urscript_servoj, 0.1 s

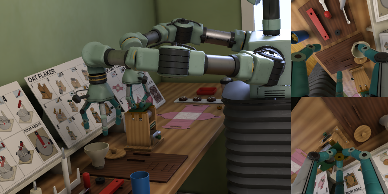R joints 107 -6 -104 60 -100 102 -162, 546 85 183, 0 0 -100, 97 23 0, 20, tips 0 -17 146, 15 8 144, -16 10 145. L joints 110 46 -108 70 -112 111 -19, 575 388 198, 0 -1 -100, 100 -8 0, 105, tips 0 61 147, 53 -30 146, -52 -30 146. Torso joints 376. Base. Camera 17 1798 670, 27 -93 -25, -96 -25 -9
servoj([1.8600, -0.0968, -1.8195, 1.0541, -1.7401, 1.7819, -2.8304]) # right
rq_move(220) # right
set_thumb([0.000, -0.017, 0.146]) # right
set_index([0.015, 0.008, 0.144]) # right
set_middle([-0.016, 0.010, 0.145]) # right
servoj([1.9165, 0.8108, -1.8829, 1.2214, -1.9597, 1.9420, -0.3350]) # left
rq_move(66) # left
set_thumb([0.000, 0.061, 0.147]) # left
set_index([0.053, -0.030, 0.146]) # left
set_middle([-0.052, -0.030, 0.146]) # left
set_torso([0.376])
set_base([0.000, 0.000, 0.0000])

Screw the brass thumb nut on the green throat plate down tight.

servoj([1.8525, -0.0963, -1.8027, 1.0507, -1.7633, 1.7989, -2.2882]) # right
rq_move(247) # right
set_thumb([0.000, -0.005, 0.141]) # right
set_index([0.006, 0.004, 0.139]) # right
set_middle([-0.005, 0.002, 0.139]) # right
rq_move(65) # left
set_index([0.053, -0.031, 0.146]) # left
set_middle([-0.053, -0.030, 0.146]) # left
set_base([0.000, 0.000, 0.0001])
